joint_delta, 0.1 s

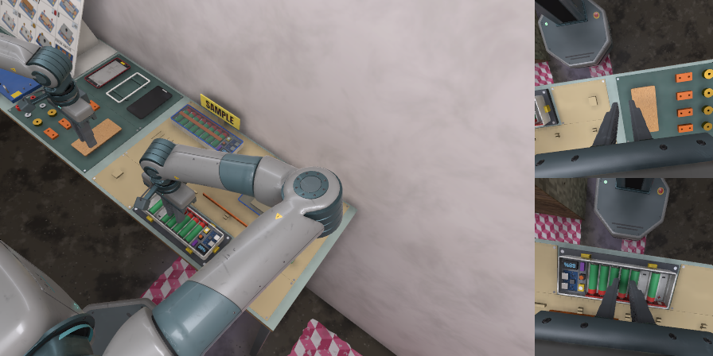R joints 97 14 -107 121 -92 74 -73, 432 9 39, 0 0 -100, 0 100 0, 22. L joints 111 67 -116 134 -89 80 -115, 432 337 90, 0 0 -100, 1 100 0, 22. Torso joints 683. Base. Camera 174 -385 949, 47 25 -84, 60 -80 9

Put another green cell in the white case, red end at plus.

R509509506499512504487510 B500500500
